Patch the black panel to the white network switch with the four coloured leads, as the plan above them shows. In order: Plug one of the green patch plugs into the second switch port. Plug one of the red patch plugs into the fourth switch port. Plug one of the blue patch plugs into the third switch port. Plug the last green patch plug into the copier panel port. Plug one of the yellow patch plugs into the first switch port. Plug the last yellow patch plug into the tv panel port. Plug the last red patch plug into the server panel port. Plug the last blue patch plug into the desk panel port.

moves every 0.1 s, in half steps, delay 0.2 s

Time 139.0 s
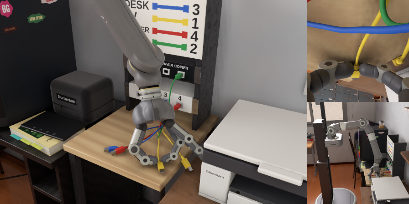C526 R502621408515590459598492517007t500482658i530613667m500512660r470612667e435478434

Ri500492505r500492505
R498494498498500500500i500492505r500492504
R498486498r500493503
R498472498496500499500t500511494i500497501m500483490r500494503
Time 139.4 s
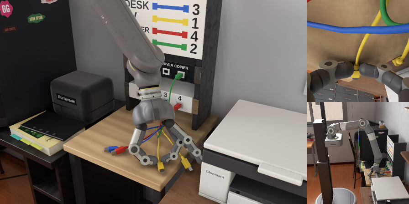C526 R502621408515590459598492517007t500482658i530602673m500512660r470602673e435478434

R496458497494496499500t500507496m500488494r500495502
R490442498492482499500t500506497i500499500m500491495
R484432497490468498500i500497501r500499501
R478424498489452496500
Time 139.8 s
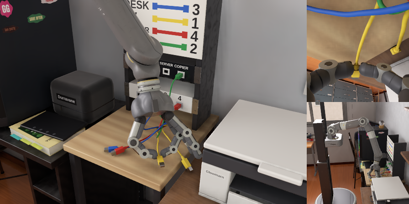C526 R502614407517589457598492520007t500482658i530598675m500512661r470594676e432474435

R473424502488438498500t500506496m500490494r500501500
R468438509492430499500
R465456516494430499500t500507496m500488493
R464474522498432500500t500509495m500486492
